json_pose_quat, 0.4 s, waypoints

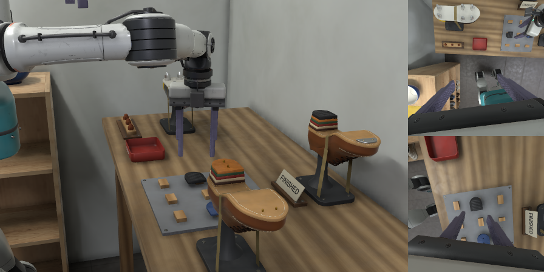R 524 -168 97, -1 0 -100, 89 -46 -1, 65. L 336 161 430, 0 0 -100, 0 -100 0, 128. Camera 29 -1131 531, 44 83 -34, 88 -47 2
{"right": {"position": [0.524, -0.168, 0.097], "rotation": [0.002, -0.856, -0.518, 0.002], "gripper": 0.065}, "left": {"position": [0.336, 0.161, 0.430], "rotation": [0.000, -1.000, 0.000, 0.000], "gripper": 0.128}}

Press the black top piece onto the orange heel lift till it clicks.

{"right": {"position": [0.529, -0.149, 0.049], "rotation": [0.003, -0.766, -0.642, -0.004]}}
